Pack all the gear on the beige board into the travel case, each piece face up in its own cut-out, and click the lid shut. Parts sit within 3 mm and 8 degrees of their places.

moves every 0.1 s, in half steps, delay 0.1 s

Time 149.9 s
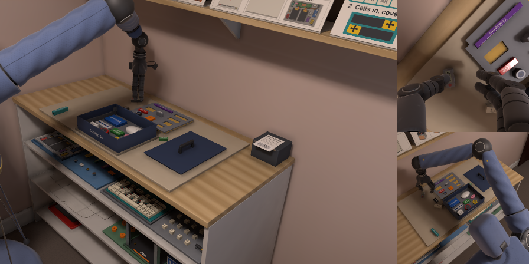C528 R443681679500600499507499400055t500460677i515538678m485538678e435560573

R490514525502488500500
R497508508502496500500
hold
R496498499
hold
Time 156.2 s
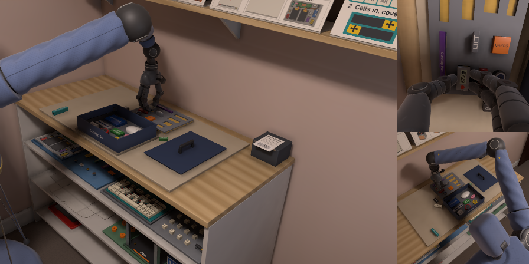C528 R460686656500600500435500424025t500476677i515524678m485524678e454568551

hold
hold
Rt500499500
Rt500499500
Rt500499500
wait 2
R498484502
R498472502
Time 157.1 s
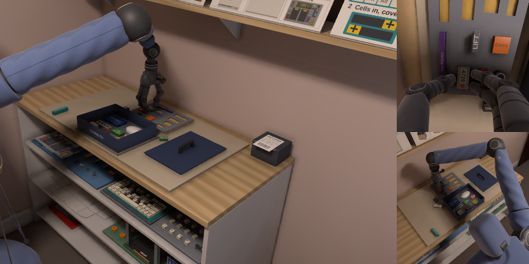C528 R460686656500600500435500424031t500472677i515526678m485526678e454568551

R496466499
R496468499
R498478500
R498490502
hold
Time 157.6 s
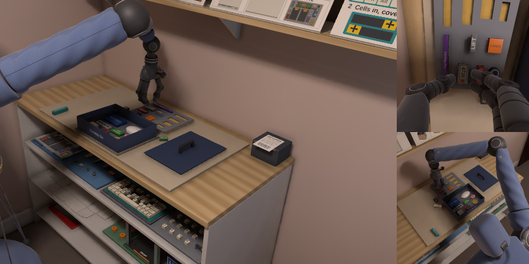C528 R459680656500600500435501424031t500472677i515526678m485526678e452565550

hold
R498496498500502500500t500496500i500504500m500504500
R499496494500506500500t500489500i500511500m500511500
R502494484500518500500i500510500
R507494471500534500500
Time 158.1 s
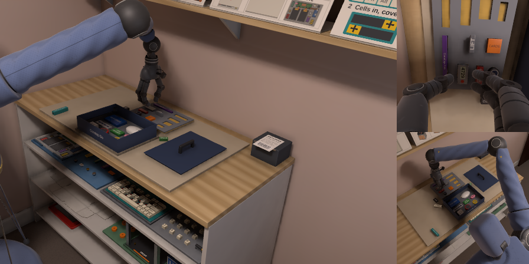C528 R460679656500600500432500426044t500466677i515532678m485532678e453565549

R513494453500552500500e521506459
R517496440498564500500e514488452
R518494434498572500500e515490444
R517494432498574500500e524508439
R519496430500576500500e528516436
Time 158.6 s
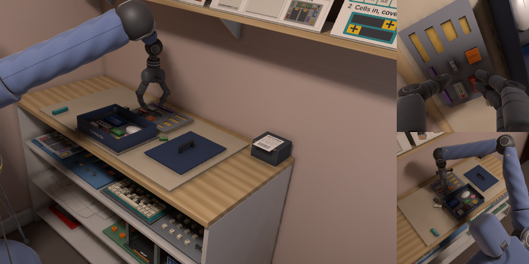C528 R464679642501600500404501471053t500462677i515537678m485537678e457563537

R521498432500576500500e515496440
R521500432498576502500e513494441
R519498432498576502500e517508440
R519500430498576500500e520516436
R519502430498576500500e509498441
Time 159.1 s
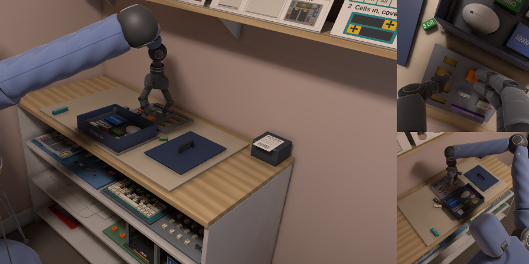C528 R470679623500600500408500540053t500462677i515537678m485537678e462564520

R519500432500576500500e505494440
R518498434500576500500e512512437
R519502430500576502500e516526434
R521502430498576502500e514526433
R519500432498576500500e510518437
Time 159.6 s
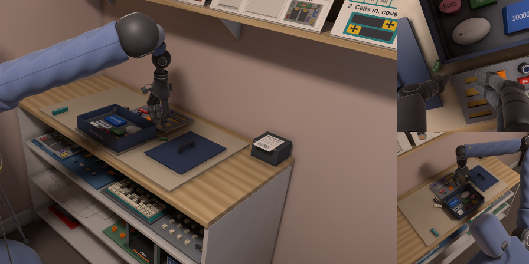C528 R475680605500600500455500590053t500462677i515537678m485537678e464565501

R516502436498572500500e499496443
R515506444500562500500e497496453
R511510455500550500500e502510460
R509514469498534500500
R504512484498518500500
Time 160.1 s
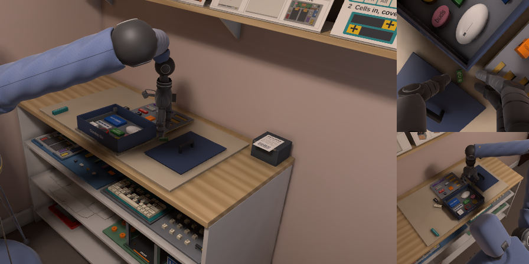C528 R479682590500600500510500599053t500462677i515537678m485537678e465567487

R499506494
R496500499500502500500
hold
hold
hold
R498500500t500505500i500492500m500495500
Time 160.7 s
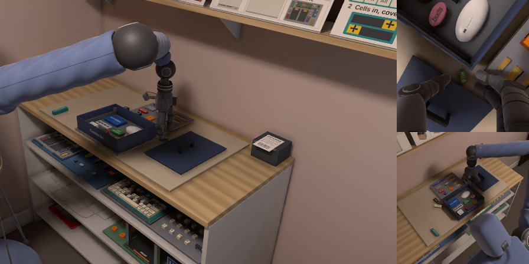C528 R480684589500600500516500599053t500462677i515537678m485537678e465568485

R498504500i500490500
R498512500500502498500t500505500i500495500m500495500
R498516502t500505500i500495500m500495500
R498518502t500505500i500498500m500495500
R498516502t500502500m500499500
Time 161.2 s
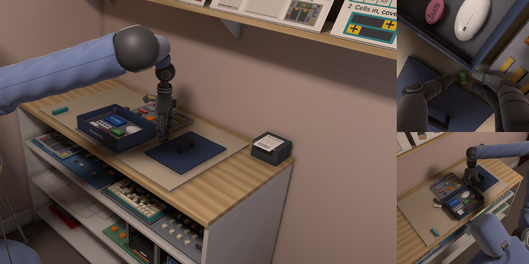C528 R480687589500600500516500599039t500468677i515529678m485531678e466570485

R496512499t500507498i500494499m500495499
R496508499t500503500i500498500m500498500
Rt500506498i500496499m500495499
R498498502t500498501i500502501m500500501
hold
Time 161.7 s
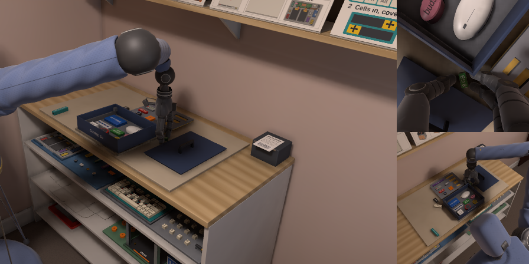C528 R480690589500600500516500599028t500475675i515524678m485526678e467572486

hold
Rt500503500i500496500m500496500
R498496502t500505500i500495500m500495500
R498496500500500502500i500494500m500494500
Rt500505500i500495500m500495500
R498496500500500500500t500505500i500498500m500495500
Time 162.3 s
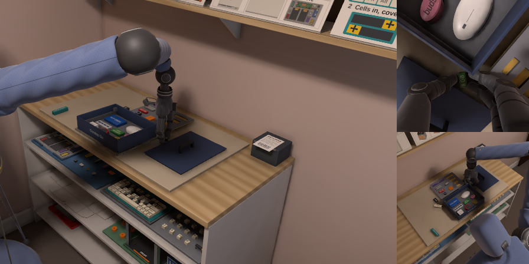C528 R480690589500600500516500599022t500477676i515521678m485521678e467572486

Rt500505500i500500499m500494500
Rt500505500m500494500
Rt500505500m500494500
Rt500501500i500499500m500499499
Rt500505498i500495499m500495498
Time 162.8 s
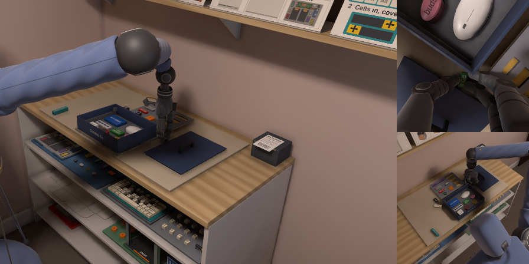C528 R480690589500600500516500599013t500482677i515521678m485516679e467572486

Rt500511494i500490497m500490495
Rt500515493i500488496m500487495
hold
hold
R496484499
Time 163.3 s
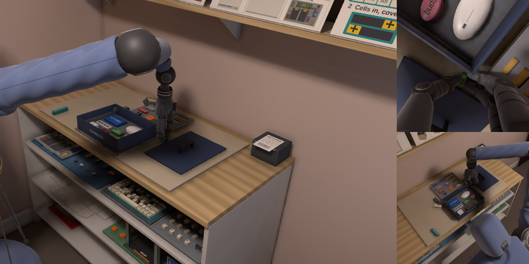C528 R480690589500600500516500599011t500484676i515519678m485515678e467572486

R496468501e494486499
R498450502e490476498
R497440506500502500500e488472500
R493436521500510500500
R488442541498520500500
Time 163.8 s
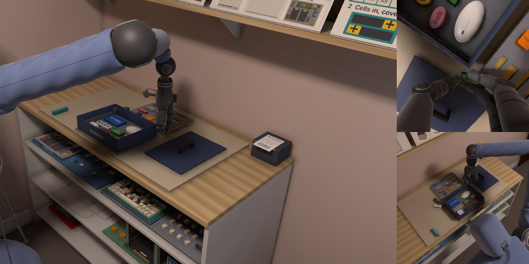C528 R480680590500600501518500598011t500484676i515519677m485515678e465567485

R481464570498534500500e489472569
R476492591500544500500e488472593
R473520593500546500500e498498593
R478540580500540500500e508526580
R486546552500528500500
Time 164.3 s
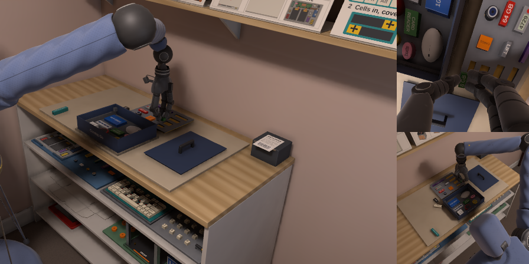C528 R475677610500600499549501587011t500484676i515519677m485515678e462560503

R491540529502514498500
R495520509502506498500
R496506501
hold
hold
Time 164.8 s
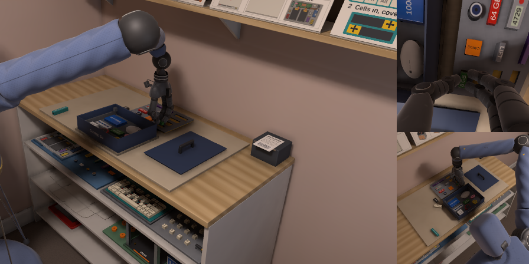C528 R474684615500600500558500581011t500484676i515519677m485515678e464566511

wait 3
R496500499
R496502499
R496504499
R498506500
R498506500
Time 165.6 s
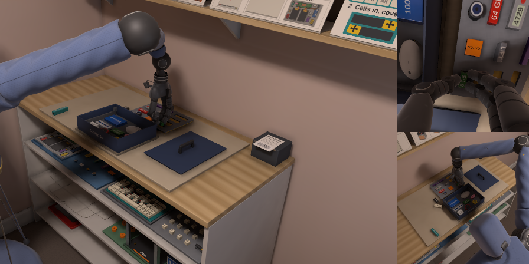C528 R474685615500600500558500581011t500484676i515519677m485515678e464567511

R498504502
hold
hold
hold
Rt500507498i500494498m500494498
Rt500501500i500499500m500499500
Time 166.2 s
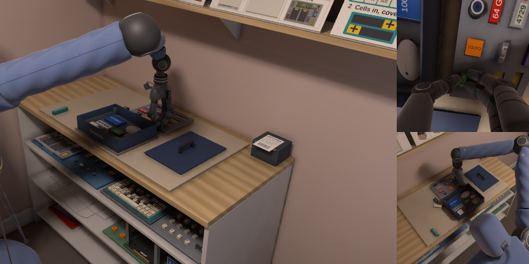C528 R474686615500600500558500581011t500484676i515519677m485515678e464567511

Rt500499500i500502500m500501500
Rt500498499i500503500m500503500
Rt500497500i500504500m500504500
Rt500494500i500505500m500508500
Ri500503500m500506500
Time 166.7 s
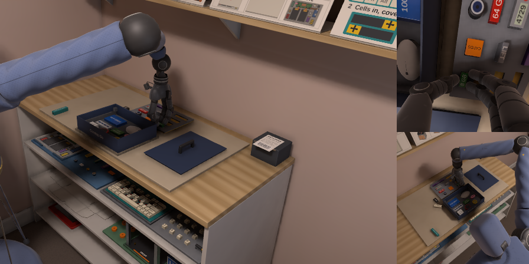C528 R474686615500600500558500581018t500480676i515523678m485518678e465567511

Rt500496500i500501500
Rt500498500i500499500
hold
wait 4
R496488499502498500500t500491500i500509500m500509499
R494478501502496500500t500488500i500512500m500512499
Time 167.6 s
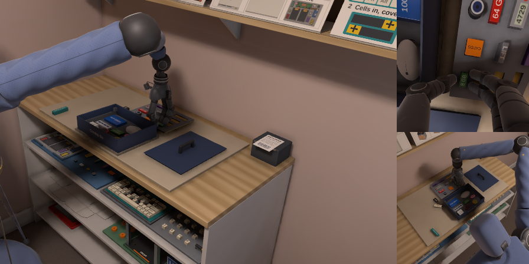C528 R474686615500600500558500581026t500475676i515524678m485524678e464567511

R487468506500488500500m500511500
R474466512498476500500e488476514
R458468522500458500500e484472524
R443472528500444500500e481472529
R434480532500434500500e480474535
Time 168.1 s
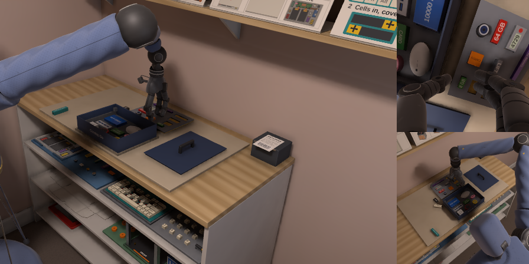C528 R468679619500600501537500593050t500463676i515536678m485535678e462562513

R430480536500428500500e480472539
R427480537500426500500e477472541
R425482537500426500500e475472543
R428482535500426500500e475474541
R430480536502426500500e474474540
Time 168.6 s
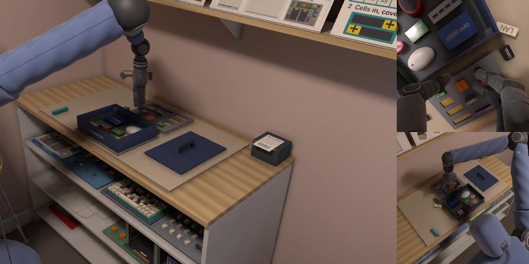C528 R449675628500600500472500596050t500463676i515536678m485536678e455553523

R427482537502428500500e471474542
R427484537500428500500e471476544
R427492537500426500500e470480548
R427504537500426500500e472486550
R427516537502426502500e474492553
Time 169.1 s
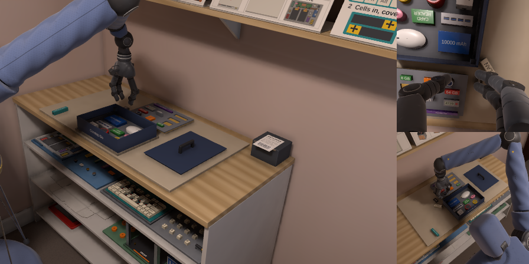C528 R431672638500600500418500557050t500463676i515536678m485536678e447545535

R430526536502428502500
R441534529500438500500
R450534525500450500500
R467530515502468500500
R481524507502484500500
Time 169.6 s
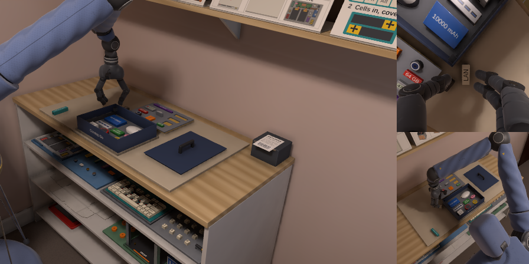C528 R416680646500600500400500505050t500463676i515536678m485536678e440544549

R492514501502494500500
R496504501e499502504
Re498500502
hold
hold
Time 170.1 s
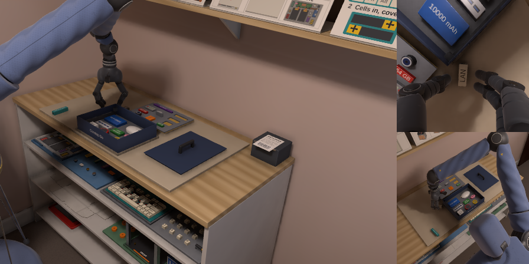C528 R415683647500600501400500501050t500463676i515536678m485536678e440545551

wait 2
R498502502t500504500i500496500m500495500
R498506502498500500500
R498514502t500504500i500496500m500495500
R498518502t500504500i500496500m500495500
R498520502t500504500i500496500m500495500
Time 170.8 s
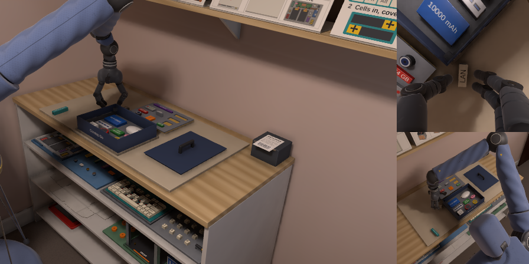C528 R415684647500600500400500501042t500467676i515532678m485531678e440547552

R498518500t500504500i500496500m500495500
R496514499t500504500i500496500m500495500
R498510500t500504500i500496500m500495500
Rt500504500i500496500m500495500
Rt500504500i500496500m500495500
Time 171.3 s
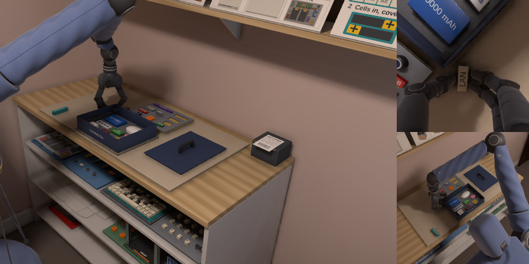C528 R415689647500600500400500501030t500473676i515527678m485524678e441550554

Rt500504500i500496500m500495500
Rt500504500i500496500m500495500
Rt500504500i500496500m500495500
Rt500499501i500496501m500500499
Rt500499500i500496500m500500499
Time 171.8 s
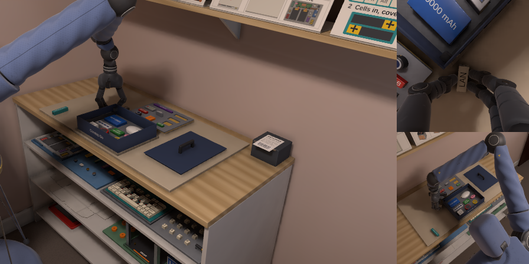C528 R415689647500600500400500501020t500478677i515521678m485519679e442550554

Rt500504498i500499499m500496498
R496496499t500511496i500495498m500491498
R496484499t500516494i500492496m500487496
R498470502t500516494i500490496m500487496
R498452502i500489496e487474490
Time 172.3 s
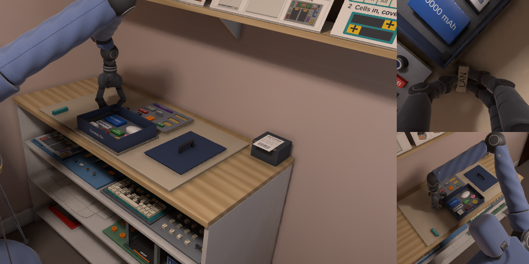C528 R415688647500600500400500501017t500479676i515520678m485518678e441549553

R496440499
R500434500
R506436499498498500500
R527452494498490500500
R550472490500482500500e500484476
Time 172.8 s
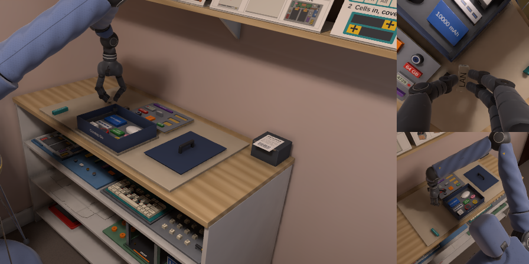C528 R416674647500600500400500500017t500479676i515519677m485518678e438541548

R582490482500472500500e507490471
R600498479500464500500e511496469
R613506475500460500500e525514467
R617510474500458498500e546540465
R619512474500458498500e558558464
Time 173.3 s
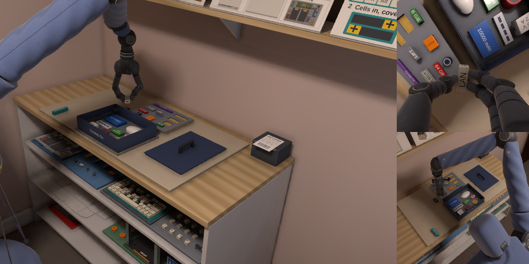C528 R438671642499600499404499474017t500479676i515519677m485518678e440539540

R619514474500458498500e556562468
R617514474500458498500e544554474
R615514475500458498500e542554478
R611512477500460498500e532546487
R601516477500464498500e528544492
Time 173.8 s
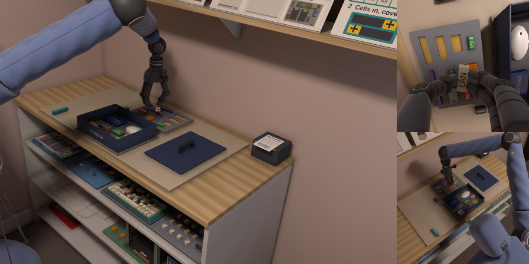C528 R470675634499600500421499439017t500479676i515519677m485518678e453553531

R577524484501472496500e527548496
R552532488501482496500
R525526496501490496500
R506514499
R498504500
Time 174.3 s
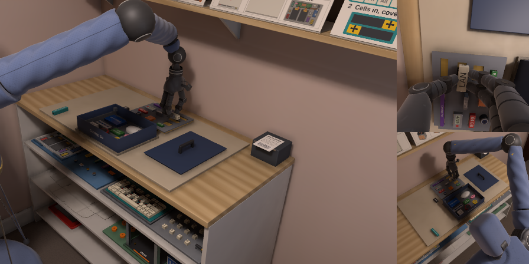C528 R488683630499600500436499423017t500479676i515519677m485518678e458562529

hold
hold
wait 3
Rt500514495i500490497m500486495
hold
hold
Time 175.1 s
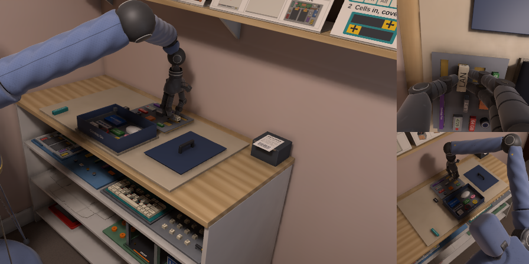C528 R488683630500600500436500423017t500479676i515519677m485518678e459562529

R498498502
R498498502500500502500
R497500504498498502500
R497504504
R497504504
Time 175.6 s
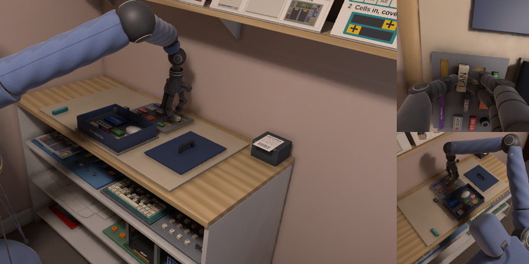C528 R488684630499600499437499423017t500479676i515519678m485517678e459562530

R498504500
R498504500
hold
R498500502
hold
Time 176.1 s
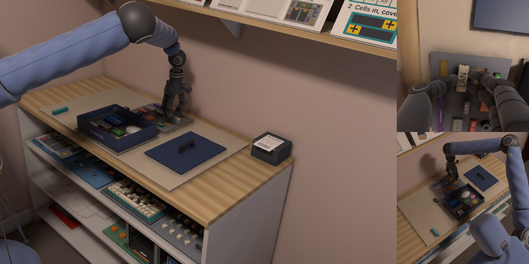C528 R488686631500600499437499422017t500479676i515519678m485517678e459563531

hold
hold
Rt500507498i500495499m500493498
Rt500501500i500499500m500499500
Rt500499500i500501500m500501500
Rt500497500i500503500m500503500
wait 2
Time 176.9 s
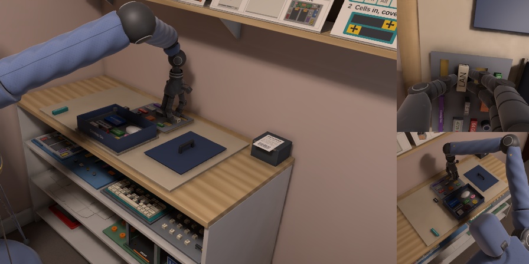C528 R489686631500600499437499422021t500477677i515521678m485519678e459564531

Rm500504500
Ri500501500
hold
Ri500501500
hold
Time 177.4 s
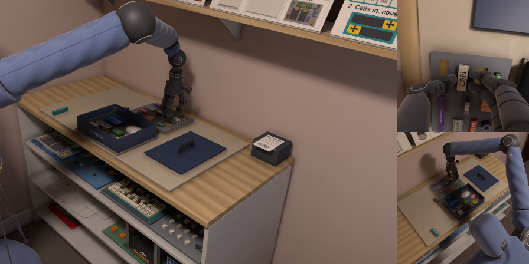C528 R489686631500600499437499422026t500475677i515523678m485524678e459564531

Rt500499500
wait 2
R496492499t500492500i500508500m500508500
R494486501t500484500i500517500m500516500
R485478504t500481500i500520500m500519500
R472474510500502500500
R446474522500506500500
R420480532500510500500
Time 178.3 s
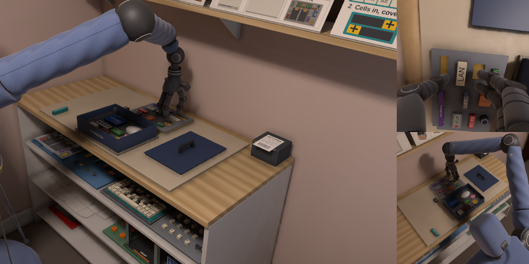C528 R486682632500600499436499423062t500457677i515542678m485541679e458562531

R399486541500512500500
R388488545500512500500e487498534
R383490549500514500500e483496542
R383490547500514500500e483498546
R382490546502514500500e482502548
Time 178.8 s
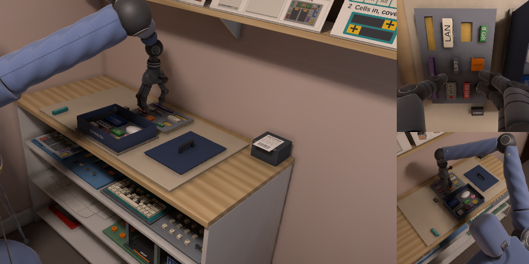C528 R461679642500600500429500430067t500455677i515544678m485544678e454559538

R383492547502512502500e482506550
R394494542500512502500e482508550
R409500539500510502500e482510548
R435516526500508500500
R459528514
